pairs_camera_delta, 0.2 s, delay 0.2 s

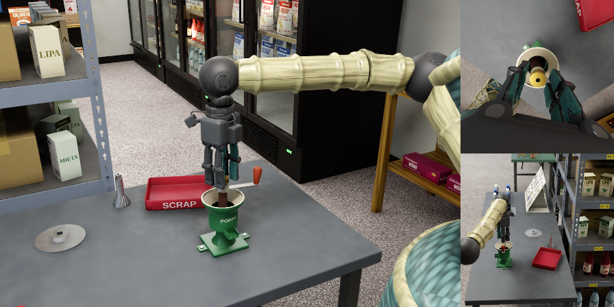R -19 50 1055, 1 91 41, 60 -34 73, 40. Camera 664, -1 -91 -41

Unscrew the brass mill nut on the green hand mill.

position x=+1 y=+1 z=+1 rotation rx=+0.5 ry=+45.0 rz=+19.9
